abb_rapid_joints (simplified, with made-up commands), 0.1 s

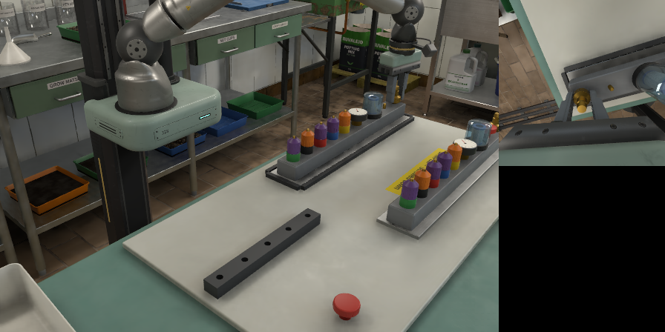R joints -46 53 -5 63 4 64 53, 525 456 75, 0 0 -100, -20 -98 0, 29. Torso joints 529. Camera 1079 -722 542, -59 65 -48, 74 68 0
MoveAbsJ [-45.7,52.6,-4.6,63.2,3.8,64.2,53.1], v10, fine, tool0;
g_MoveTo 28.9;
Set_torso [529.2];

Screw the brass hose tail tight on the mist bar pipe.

MoveAbsJ [-48.4,53.0,-9.9,63.1,8.5,64.5,75.6], v300, fine, tool0;
g_MoveTo 0.0;
